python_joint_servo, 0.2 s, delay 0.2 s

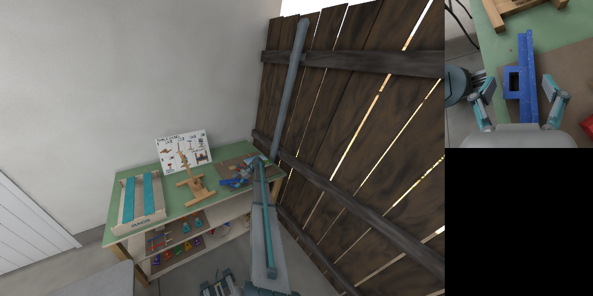R joints 36 80 147 147 42 -96 -111, 699 -284 44, 21 67 -72, 96 -29 0, 86. Torso joints 626. Base. Camera 35 132 856, 75 -36 -55, -43 -90 0
arm.servo_j([0.626, 1.399, 0.147, 0.147, 0.725, -1.668, -1.929])
arm.gripper.move(0.086)
torso.move(0.626)
base.move(0.000, 0.000, 0.000)

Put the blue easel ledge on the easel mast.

arm.servo_j([0.622, 1.391, 0.146, 0.146, 0.726, -1.656, -1.932])
arm.gripper.move(0.046)
